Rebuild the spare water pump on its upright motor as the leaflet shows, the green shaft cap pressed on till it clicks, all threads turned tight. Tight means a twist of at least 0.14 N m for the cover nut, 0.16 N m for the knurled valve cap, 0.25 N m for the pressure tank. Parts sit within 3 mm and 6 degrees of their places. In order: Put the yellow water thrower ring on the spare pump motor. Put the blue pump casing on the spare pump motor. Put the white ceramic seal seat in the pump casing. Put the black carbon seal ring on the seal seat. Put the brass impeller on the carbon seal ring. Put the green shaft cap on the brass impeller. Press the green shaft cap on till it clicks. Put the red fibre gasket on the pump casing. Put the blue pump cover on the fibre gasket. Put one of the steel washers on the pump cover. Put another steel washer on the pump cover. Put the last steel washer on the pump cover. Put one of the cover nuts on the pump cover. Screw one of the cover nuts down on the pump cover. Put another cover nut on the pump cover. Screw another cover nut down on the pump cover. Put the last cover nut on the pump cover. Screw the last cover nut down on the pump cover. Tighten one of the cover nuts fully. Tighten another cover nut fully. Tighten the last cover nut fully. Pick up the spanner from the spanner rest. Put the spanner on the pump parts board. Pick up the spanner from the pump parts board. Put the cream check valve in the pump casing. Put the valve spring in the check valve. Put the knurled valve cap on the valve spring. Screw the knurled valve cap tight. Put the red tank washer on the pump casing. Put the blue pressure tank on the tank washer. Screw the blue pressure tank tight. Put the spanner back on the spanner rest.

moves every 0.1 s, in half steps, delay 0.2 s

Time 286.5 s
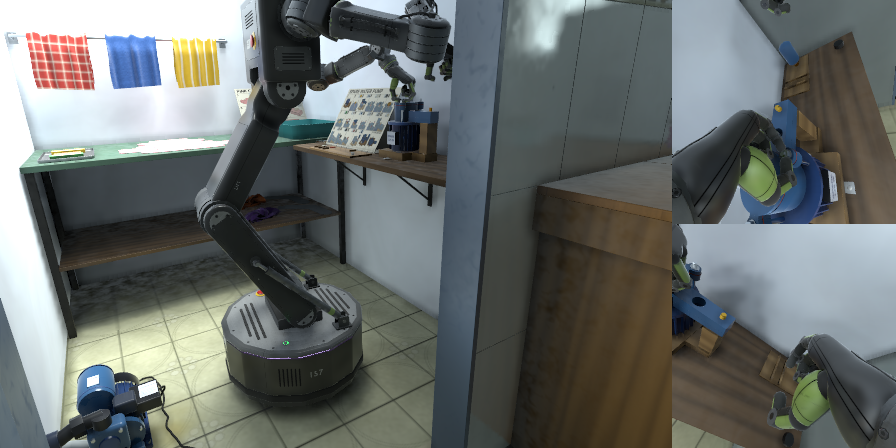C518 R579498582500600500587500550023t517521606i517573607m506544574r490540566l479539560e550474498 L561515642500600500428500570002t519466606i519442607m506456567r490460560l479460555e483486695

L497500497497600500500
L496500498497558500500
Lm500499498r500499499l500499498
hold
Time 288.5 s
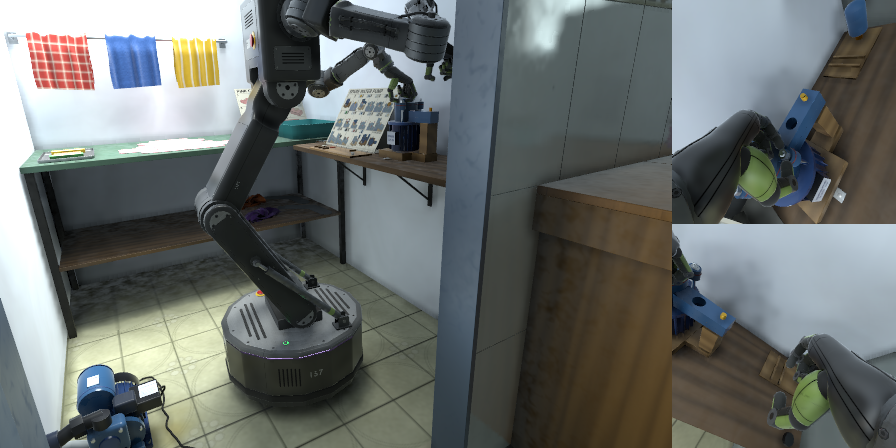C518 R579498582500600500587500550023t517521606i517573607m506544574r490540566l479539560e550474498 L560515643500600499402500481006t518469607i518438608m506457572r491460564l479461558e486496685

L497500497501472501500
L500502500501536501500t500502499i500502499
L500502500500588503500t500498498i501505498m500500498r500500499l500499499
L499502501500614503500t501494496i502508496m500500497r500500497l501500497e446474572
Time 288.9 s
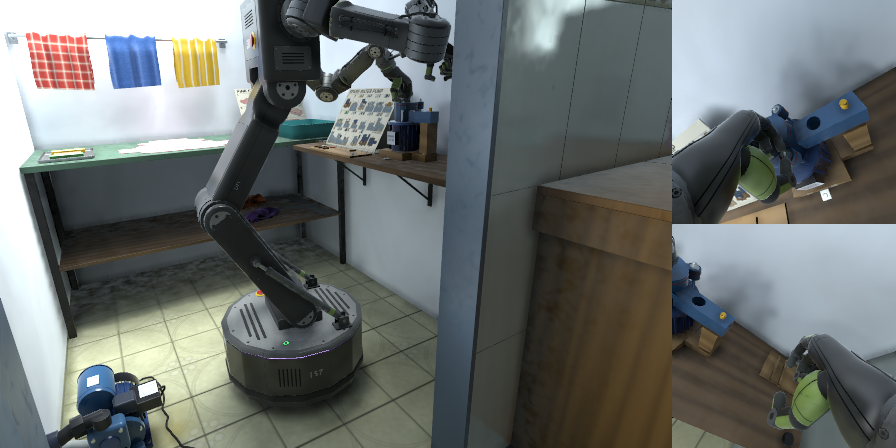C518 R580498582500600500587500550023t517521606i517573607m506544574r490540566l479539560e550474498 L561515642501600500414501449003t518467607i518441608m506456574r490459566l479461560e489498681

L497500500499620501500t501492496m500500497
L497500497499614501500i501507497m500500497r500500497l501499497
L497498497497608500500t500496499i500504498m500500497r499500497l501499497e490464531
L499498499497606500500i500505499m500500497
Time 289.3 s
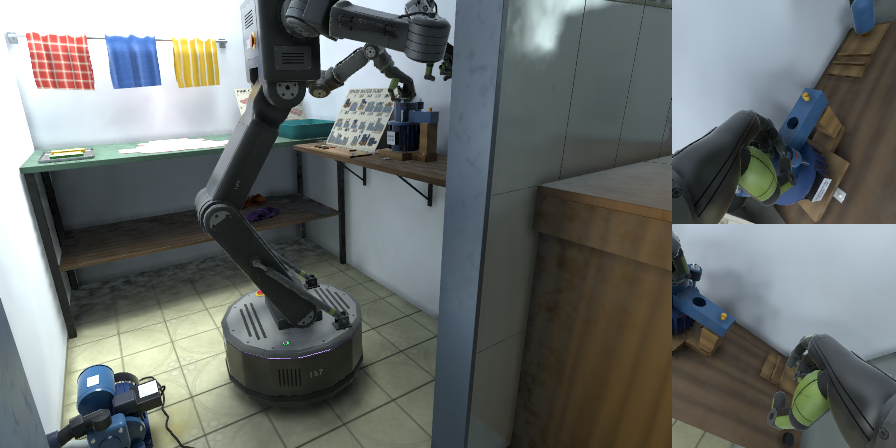C518 R580498582500600500587500550023t517521606i517573607m506544574r490540566l479539560e550474498 L561515643500600500402499519000t518463604i520445606m506456572r491459563l479461557e481492693

L497498500497604500500t500497499i500504499m500500497r500500497l500500498
L497498500497606500500t499499500i500503500m500500497r500499497l500500498
L499500499499612501500t499500500i500502500m500500497
L496498498500602500500t499500500i500502500m500500499r500500499
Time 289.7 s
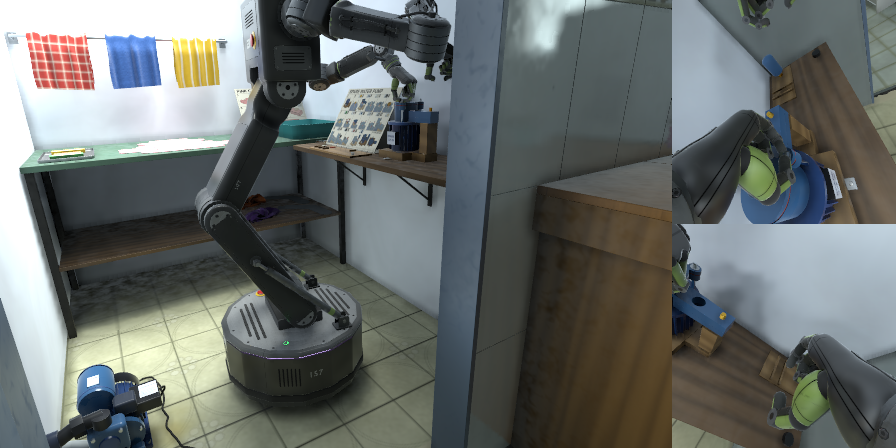C518 R579498582500600500587500550023t517521606i517573607m506544574r490540566l479539560e550474498 L561515642500600500443500582000t519463605i519444607m507456568r490460560l479460554e486486693

L494500500499560499500t499499499i500501499m500500501r500501501l500500501
L493500501500506500500t498501499i500499499m500500502
L493500504501444501500t498503500i500497499
L493500504501404501500t498506501i499494500m500500502r500500502l500500501
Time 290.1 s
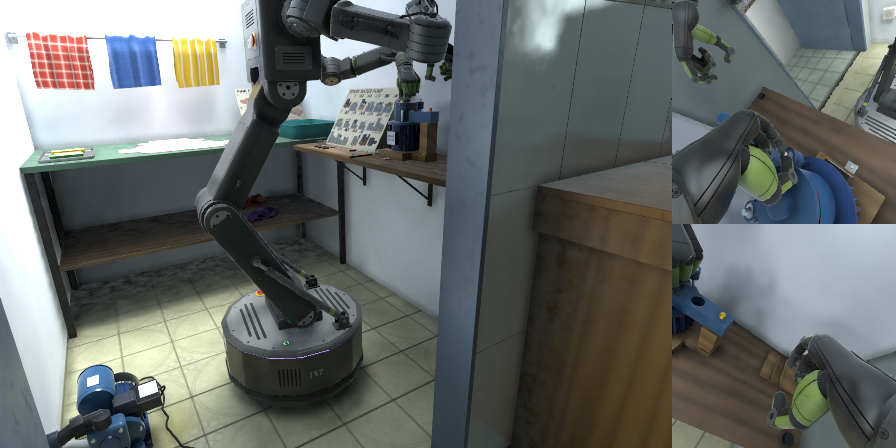C518 R580498582500600500587500550023t517521606i517573607m506544574r490540566l479539560e550474498 L562515642500600500494500600000t521464606i518443608m507456567r490460559l479460553e493483688

L491500502501390499500t499508502i499492501m500500504r500500503l500500503
L493500501501390499500t499505501i499493501m500501505r500500504e451528520
L496500501501394499500t499501500i499495501r500500504l501501504
L499500499501396499500i499499501m500500503r500500503
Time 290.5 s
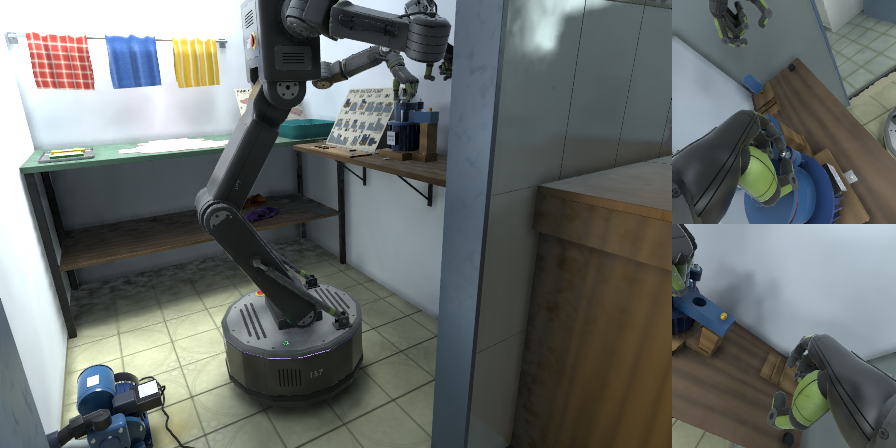C518 R579498582500600500587500550023t517521606i517573607m506544574r490540566l479539560e550474498 L561515643499600500433499574009t518471607i518437607m507456570r490460562l478460556e481488695

L497500500501392499500l501500502
L497498500501386499500t500496500i500503500r500500501l500500501
L496496498501382499500t500495500i501505500
L496496498501382499500t500496500i501505500
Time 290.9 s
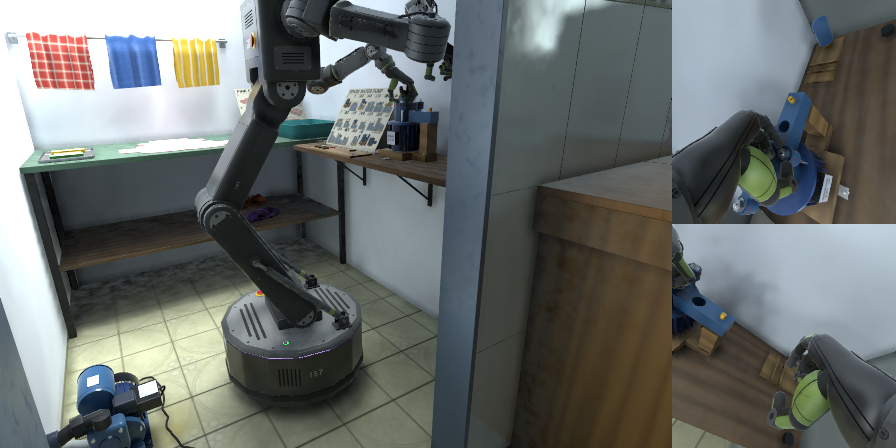C518 R580498582500600500587500550023t517521606i517573607m506544574r490540566l479539560e550474498 L561515643499600499400499505010t517471607i517434608m507456574r490460565l479461559e483493691

L494498503503418500500t501501499i500501499
L496500501503466500500t501498498i500503498m500500499r500500499l500500499
L497500503501528501500t500501500i500502500m499500500r499500500l501500500
L500500503500582503500t500497500i500504501
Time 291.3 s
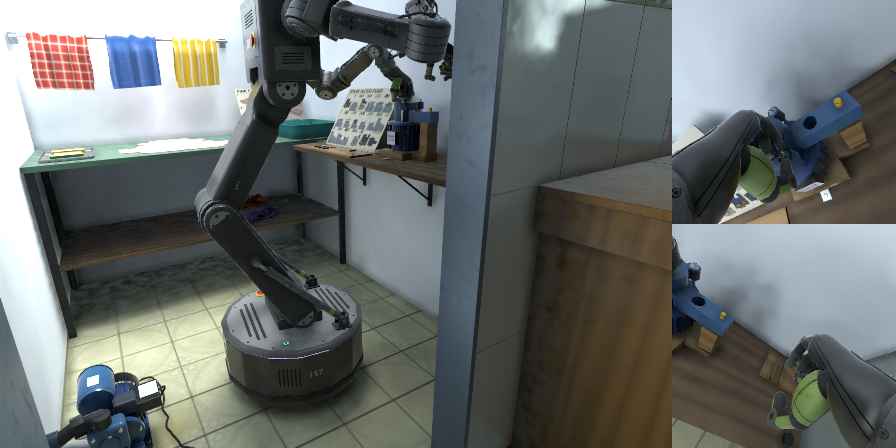C518 R580498582500600500587500550023t517521606i517573607m506544574r490540566l479539560e550474498 L560515642501600500420500440006t518468606i518438607m507456574r490460566l478461559e491496680

L499498501499608501500t499500500i500500501l500500501
L499500499497616500500t500496498i500503499m500500499r500499499l500499499
L500502497497616500500t501493497i501506497m500500497r500500497l501500497
L502500496497612500500t501492497i501507497l501499497e485464535
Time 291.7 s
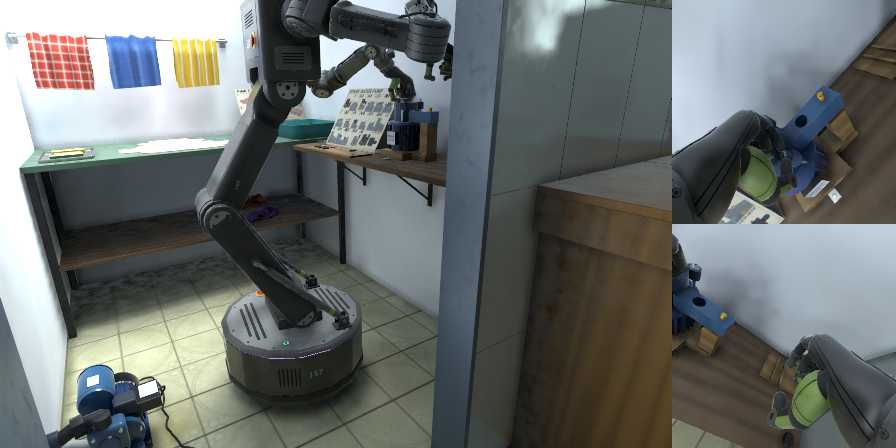C518 R579498583500600500587500550023t517521606i517573607m506544574r490540566l479539560e550474498 L561515643499600500400499493004t518467606i519440608m506456574r490460566l478461560e482493691

L499498496499578499500m500500497r500500497
L497498494497534497500t500494498i501505498m500500497r500500497l501499498
Li501505498m500500497l501500498
Lm500500497r500500497l500500498
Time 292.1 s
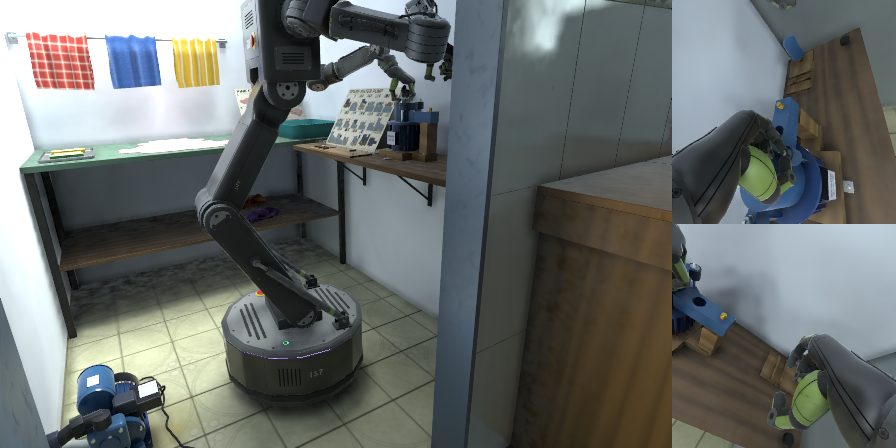C518 R580498583500600500587500550023t517521606i517573607m506544574r490540566l479539560e550474498 L561515643500600501417500556000t518462604i519443606m506456570r490460563l479460556e480488696

Lt500498500i500503499m500500497l500500498
L497498497500502500500t500499499i500501499m500500499r500500499l500499500
L496498496500504500500t501500500i500500499m500500502r500500502l500500501
L496498496500474500500t500503501i500498499m500500502r500500502
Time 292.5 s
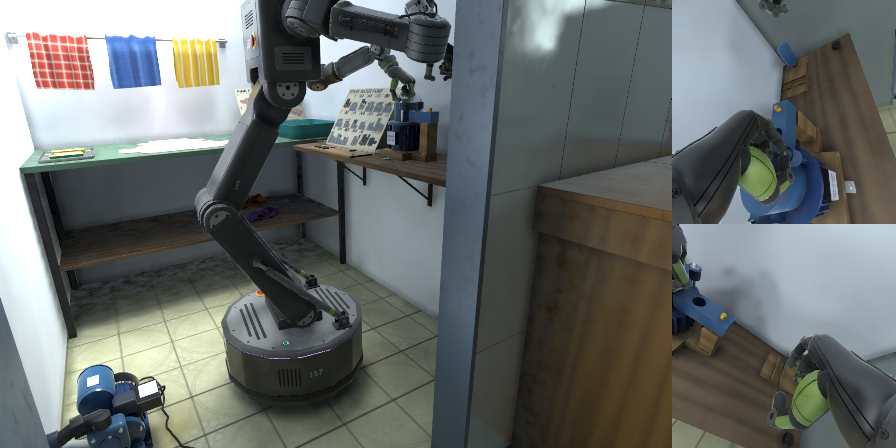C518 R579498582500600500587500550023t517521606i517573607m506544574r490540566l479539560e550474498 L561515643500600500418500557000t517462605i519443607m506456567r490460559l479460554e480488696

L496498498501430501500t501505502i500496500m500500502e501520489
L494498500503402500500t500505500i500495500
L497498500501390499500
L497498500500384497500t500500501i499499501m500500505r500500505l500501504
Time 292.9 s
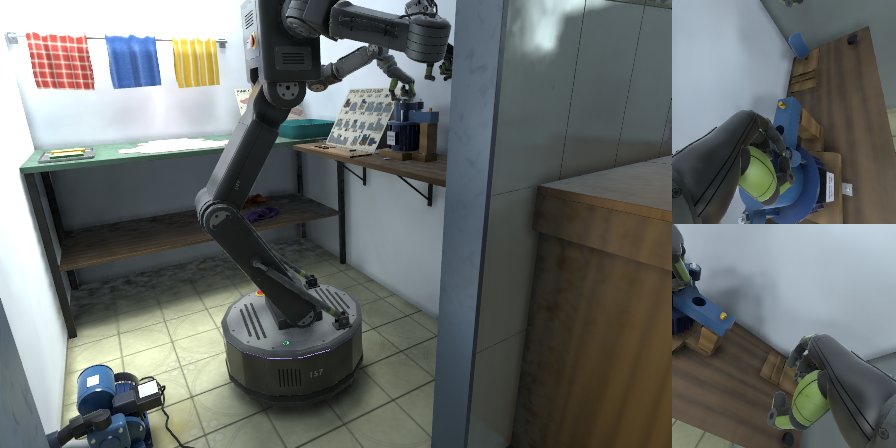C518 R579498582500600500587500550023t517521606i517573607m506544574r490540566l479539560e550475498 L561515643499600500404499529002t517465605i519440606m506456569r490460561l479460555e481491694

L497498500501384499500t500496500i500503500m500500504r500499504
L497498500501408499500t501493498i501507498m500500501r500499500l501500500
L497498500501450499500t501492497i501507498m500500497r500500497
L499498501503506500500r500500497
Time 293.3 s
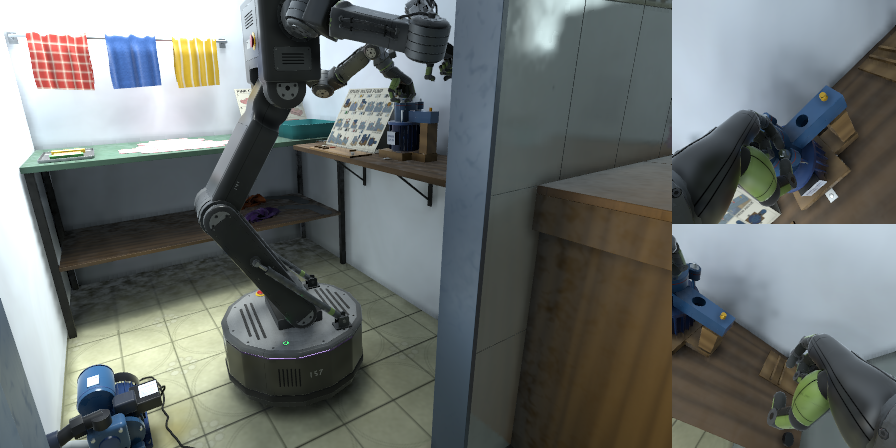C518 R580498582500600500587500550023t517521606i517573607m506544574r490540566l479539560e550475498 L560515642500600499413499451003t518466606i518439607m506456573r490460565l478461559e490496682

L499498501501562501500m500500497r500500497l501499498
L499498501500596500500t501493497m500500497r500500497l501499498
L499498501497608500500i501505498m500500497l500500498
L501496501497610500500t500495498i501504498m500500497r500500497l500500498e459468553
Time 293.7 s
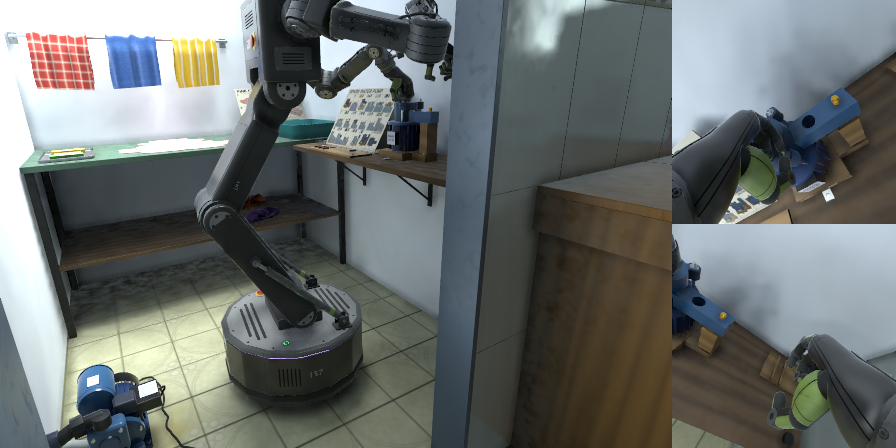C518 R580498582500600500587500550023t517521606i517573607m506544574r490540566l479539560e550475498 L560515642499600500406499466000t518462605i519442606m506456569r490460561l479460555e486494687

L500496503499608499500m500500497l500500498
L501496501497584497500i500505498m500500497r500499498l500499498
L501496501497542497500i500505498m500499498l500499498
L501496501499512499500t498500500i500502500m500499498r499499499
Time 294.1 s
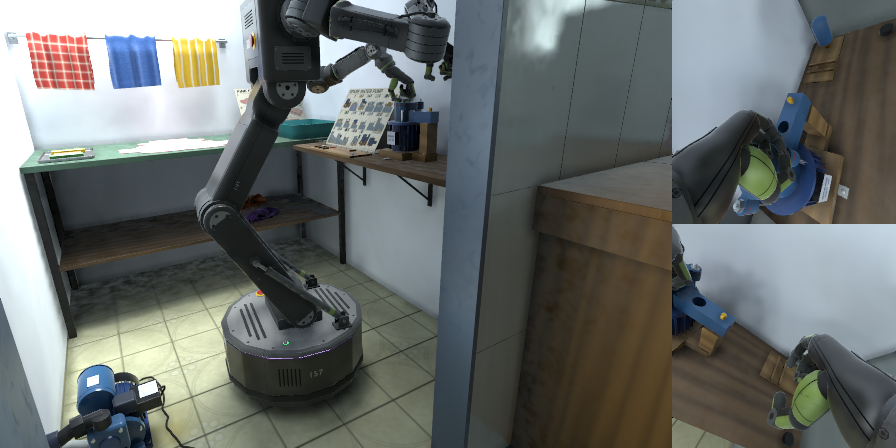C518 R579498582500600500587500550023t517521606i517573607m506544574r490540566l479539560e550474498 L561515642500600501409499542000t519461605i519442606m506456565r490460558l479460553e480488695

Li500501500m500499500r499498499
L500498503t499500500m500500502r500499501l500500501
Li500500499m500500501r500500501
Lt501499500i500500499r500501500l501500500
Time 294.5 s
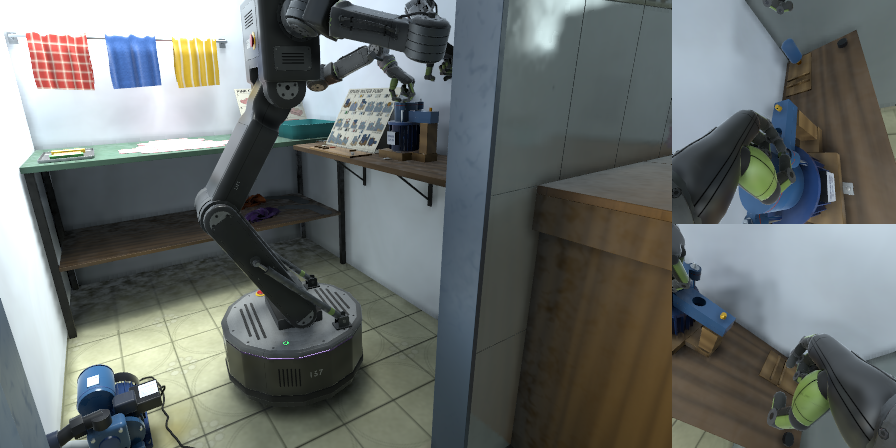C518 R579498582500600500587500550023t517521606i517573607m506544574r490540566l479539560e550474498 L561515642500600500415500552000t518462605i519443607m506455563r490458557l478459551e480488696

Lt501502500i500498500m500500499l500500499
Lt501504501i499495500
Lt500506501i499493501m500501502r500500502l500501502
Lt500508501i499492501m500501505r500500504l500501503
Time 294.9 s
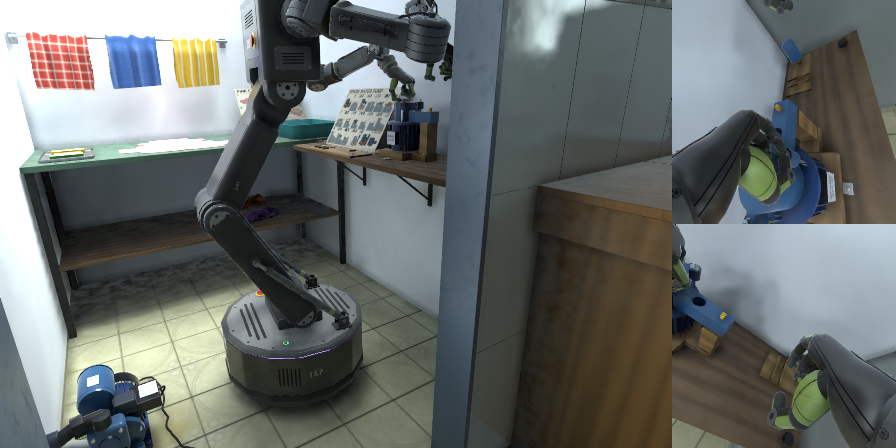C518 R579498582500600500587500550023t517521606i517573607m506544574r490540566l479539560e550474498 L561515642500600500415500552000t519463605i519442606m507455564r490459557l479459552e480488696

Lt499508502i499492502m500500506r500501503
Lt499504501i498492502m500500506r500501506l500501505
Lt499500501m500500505r500501505
Li500501500m500500504r500500505l501501504
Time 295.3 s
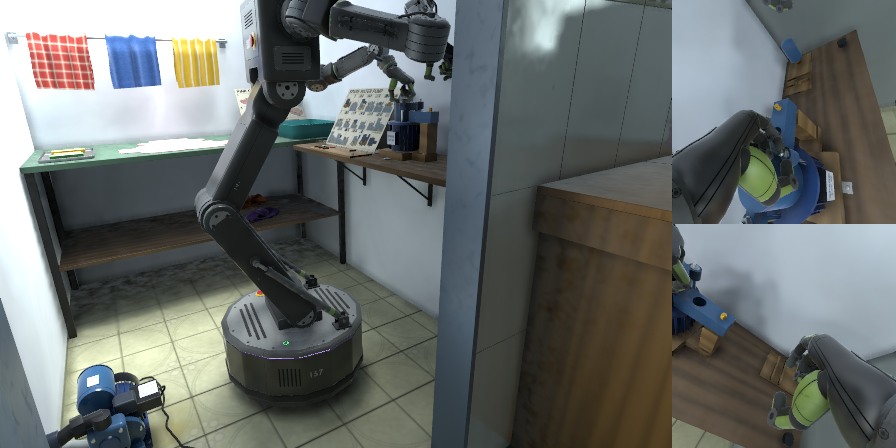C518 R579498582500600500587500550023t517521606i517573607m506544574r490540566l479539560e550474498 L561515643500600500414500552011t518472606i518434608m507456570r490460561l478460555e480488696

Lt500499500r500500502
Li500503500r500500501
Ll500500501
L497486500i500501500
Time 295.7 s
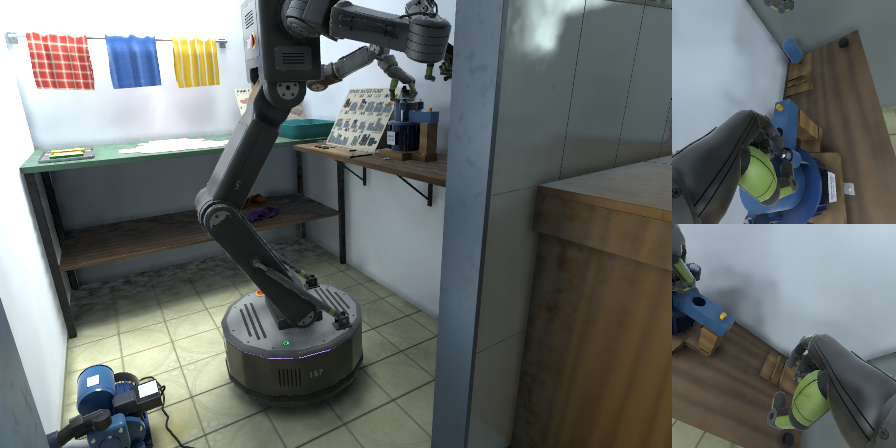C518 R579498582500600500587500550023t517521606i517573607m506544574r490540566l479539560e550474498 L561515642500600500414500552010t518470607i517435608m507456574r490460566l479461559e480488696

L497466500
L491452505500498500500t500502500i500498500
L475448514500496500500
L451456536500490500500
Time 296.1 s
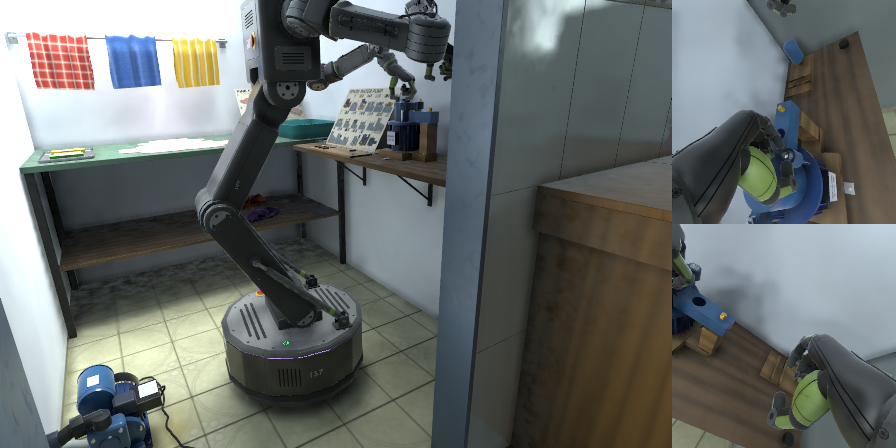C518 R580498582500600500587500550023t517521606i517573607m506544574r490540566l479539560e550474498 L560509643500600500414500551010t518470606i518435608m507456574r490460566l479461560e481486697

L425470557500484500500
L412490579500482500500
L412512597499484501500
L420528609499484501500
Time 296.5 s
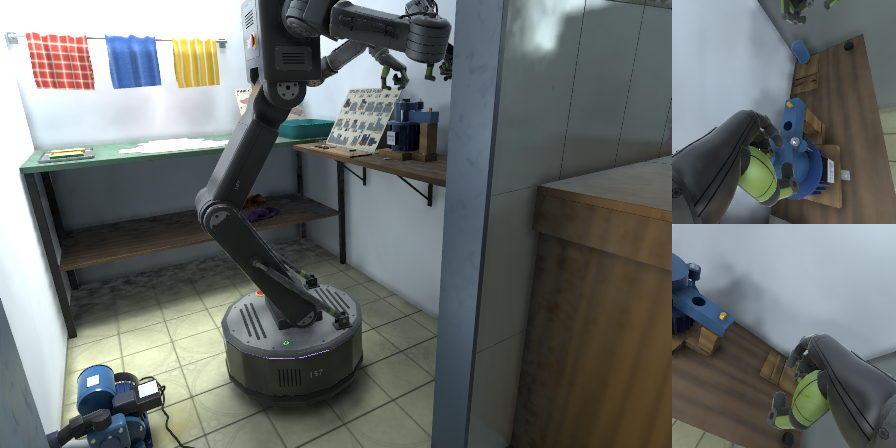C518 R580498582500600500587500550023t517521606i517573607m506544574r490540566l479539560e550474498 L549503652501600500410500544012t518472607i518434608m507456574r490460566l479461560e467482705

L426536612500484500500
L429538612500484500500
L429538612500482500500
L427538611501482501500
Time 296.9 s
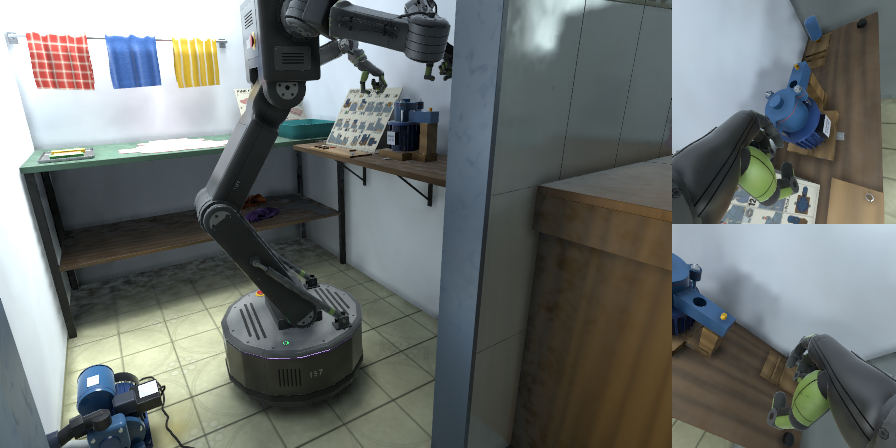C518 R579498583500600500587500550023t517521606i517573607m506544574r490540566l479539560e550474498 L533509675501600500405501533012t518472607i518434608m507456574r490460566l479461560e438475712

L427538611501484501500
L425544605500482500500
L420554593500480500500
L415568576500478500500
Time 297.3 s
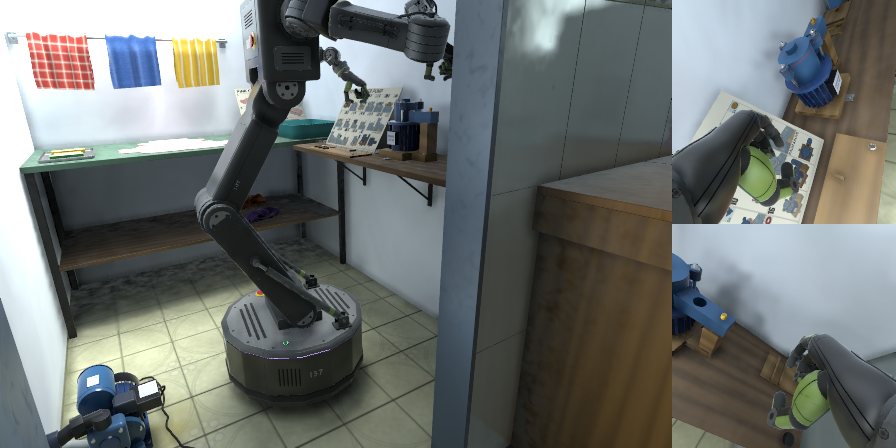C518 R579498583500600500587500550023t517521606i517573607m506544574r490540566l479539560e550474498 L518518699500600500402500520012t518472607i518434608m507456574r490460566l479461560e418456712

L412582560501474499500
L411588545503470500500
L415586531501470501500
L429582520500478500500
